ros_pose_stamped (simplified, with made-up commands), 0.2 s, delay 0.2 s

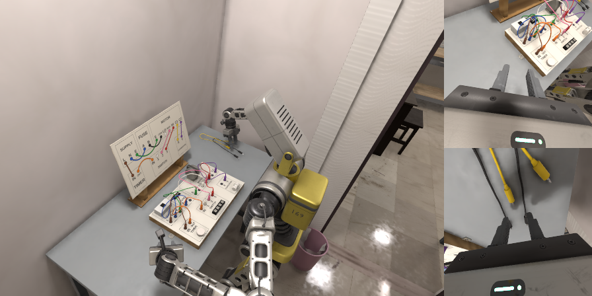R 443 -442 888, -35 7 -93, -19 -98 -1, 36. L 309 397 1018, 48 -58 -66, -77 -64 0, 36. Base. Camera -45 828 1960, 31 -71 -63, -86 -49 12
right_pose: {position: {x: 0.4429, y: -0.4425, z: 0.8883}, orientation: {x: -0.979, y: 0.091, z: 0.180, w: 0.020}}
right_gripper: {position: 0.0357}
left_pose: {position: {x: 0.3090, y: 0.3975, z: 1.0183}, orientation: {x: 0.824, y: -0.388, z: 0.375, w: 0.175}}
left_gripper: {position: 0.0364}
base: {forward: 0.0000, left: 0.0000, turn_left: 0.000}

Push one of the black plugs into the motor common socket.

right_pose: {position: {x: 0.4053, y: -0.4488, z: 0.8948}, orientation: {x: -0.945, y: 0.097, z: 0.311, w: 0.034}}
left_pose: {position: {x: 0.3091, y: 0.3974, z: 1.0183}, orientation: {x: 0.824, y: -0.388, z: 0.375, w: 0.175}}
